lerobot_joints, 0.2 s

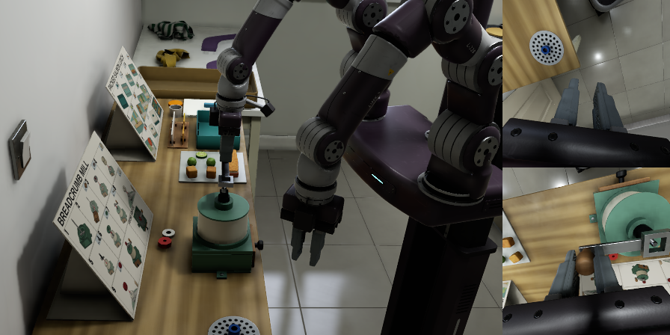R joints -3 16 26 106 -5 31 22, 414 -182 232, 3 -4 -100, 26 96 -3, 24. L joints 10 8 33 103 0 37 36, 394 249 251, -1 0 -100, -71 70 0, 23. Torso joints 835. Base. Camera 788 969 869, -31 -82 -48, -94 32 7
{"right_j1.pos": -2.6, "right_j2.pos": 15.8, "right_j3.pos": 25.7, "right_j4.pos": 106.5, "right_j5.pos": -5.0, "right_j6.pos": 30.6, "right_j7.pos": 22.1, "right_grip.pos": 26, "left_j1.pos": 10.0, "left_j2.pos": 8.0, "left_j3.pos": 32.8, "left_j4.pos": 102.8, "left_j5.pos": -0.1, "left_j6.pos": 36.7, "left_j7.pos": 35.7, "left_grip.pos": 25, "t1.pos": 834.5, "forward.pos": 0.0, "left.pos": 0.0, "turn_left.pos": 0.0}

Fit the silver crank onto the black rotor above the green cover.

{"right_j1.pos": -1.6, "right_j2.pos": 16.0, "right_j3.pos": 27.6, "right_j4.pos": 107.8, "right_j5.pos": -3.1, "right_j6.pos": 25.1, "right_j7.pos": 19.6, "right_grip.pos": 15, "left_j1.pos": 10.0, "left_j2.pos": 8.0, "left_j3.pos": 32.8, "left_j4.pos": 102.8, "left_j5.pos": -0.1, "left_j6.pos": 36.7, "left_j7.pos": 35.7, "left_grip.pos": 25, "t1.pos": 834.6, "forward.pos": 0.0, "left.pos": 0.1, "turn_left.pos": 0.0}
